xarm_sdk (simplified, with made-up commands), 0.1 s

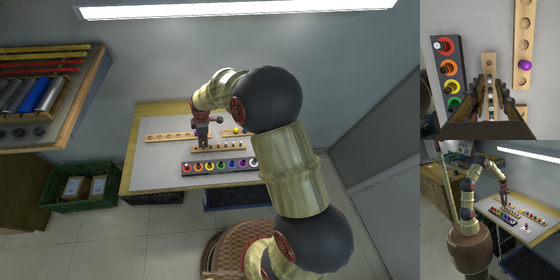R 544 246 95, 0 0 -100, 99 12 0, 23. Camera 48 197 860, 55 1 -83, 3 -100 0
arm.set_servo_cartesian([544.0, 245.9, 94.8, -180.0, 0.3, 96.7])
arm.set_gripper_position(150)

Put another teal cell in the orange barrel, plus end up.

arm.set_servo_cartesian([544.3, 246.0, 79.8, -179.9, 0.3, 96.7])
arm.set_gripper_position(2)
